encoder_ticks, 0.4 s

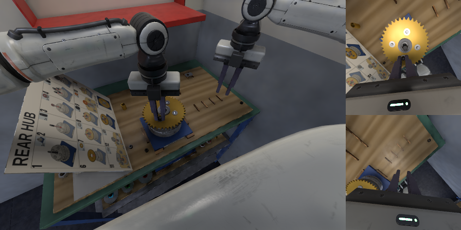R joints 114 71 -105 109 100 -95 -93, 408 -364 173, 0 0 -100, -76 -65 0, 24. L joints 98 -4 -92 79 99 -89 -120, 408 -98 145, 0 0 -100, -40 -91 0, 13. Torso joints 338. Base. Head -24 52. Camera 139 -30 500, 57 -25 -79, -40 -92 0
3342,2861,852,3291,3181,971,986,24,3167,1999,1002,2951,3171,1036,678,13,338,0,0,2048,1778,2637

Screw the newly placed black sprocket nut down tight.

3342,2861,851,3292,3180,972,986,24,3150,1999,1020,2951,3151,1020,232,26,338,0,0,2048,1779,2637
